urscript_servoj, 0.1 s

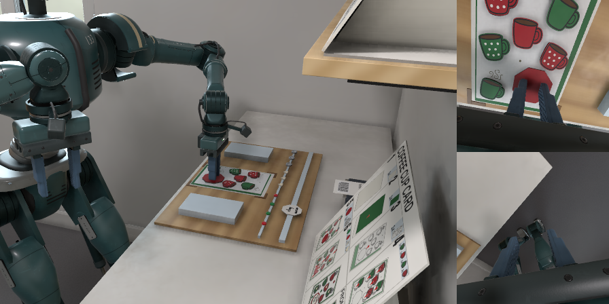R joints 79 61 -62 126 -83 108 -95, 350 -240 220, -1 0 -100, -34 -94 1, 45. L joints 60 71 -82 126 -110 79 -109, 335 279 29, 0 -1 -100, 26 -97 1, 20. Torso joints 381. Base. Camera 952 -687 588, -47 79 -39, 85 52 3
servoj([1.3815, 1.0606, -1.0851, 2.2071, -1.4440, 1.8885, -1.6523]) # right
rq_move(151) # right
servoj([1.0550, 1.2349, -1.4350, 2.2021, -1.9176, 1.3816, -1.8953]) # left
rq_move(209) # left
set_torso([0.381])
set_base([0.000, 0.000, 0.0000])

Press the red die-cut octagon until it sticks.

sync()
